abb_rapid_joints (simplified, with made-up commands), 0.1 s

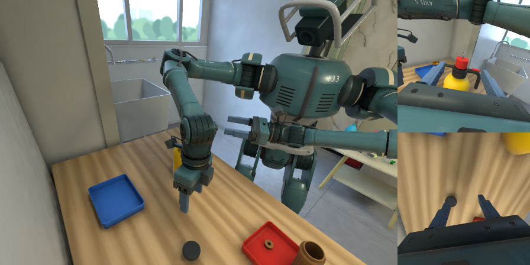R joints 104 44 -116 86 -79 75 138, 520 -265 135, 0 -1 -100, -99 15 0, 66. L joints 89 7 -112 118 -43 -34 -53, 286 -225 254, 9 -100 0, -100 -9 0, 84. Torso joints 433. Base. Camera 851 -161 534, -83 -25 -50, -33 94 7
T_ROB_R: MoveAbsJ [104.0,43.8,-115.7,86.4,-78.9,75.4,137.7], v10, fine, tool0;
T_ROB_R: g_MoveTo 65.8;
T_ROB_L: MoveAbsJ [89.4,7.0,-112.4,118.0,-43.4,-33.9,-53.3], v10, fine, tool0;
T_ROB_L: g_MoveTo 84.3;
Set_torso [433.2];
Set_base [0.0,0.0,0.0];

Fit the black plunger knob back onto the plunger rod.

T_ROB_R: MoveAbsJ [97.5,36.2,-114.9,74.8,-78.7,72.0,134.3], v500, fine, tool0;
T_ROB_L: MoveAbsJ [89.4,7.1,-112.4,118.0,-43.5,-33.9,-53.3], v10, fine, tool0;
